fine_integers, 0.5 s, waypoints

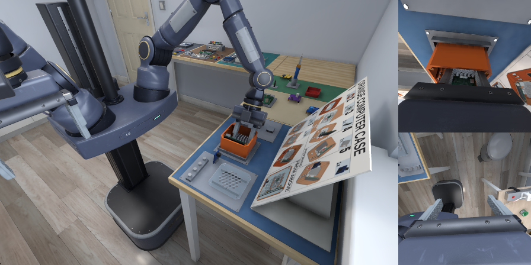R 363 -299 273, 0 0 -100, 0 -100 0, 110. L 509 174 36, 3 -46 -89, 100 8 0, 47. Base. Camera 716 -310 484, -51 60 -62, 78 62 -4
36316,-29914,27315,-31414,17,32,11000,50946,17375,3626,18718,20195,-4584,4675,0,0,0

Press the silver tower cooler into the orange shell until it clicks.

36246,-29931,27330,-31413,13,11,11000,50817,17281,3652,18651,20121,-4644,6176,-4,14,10
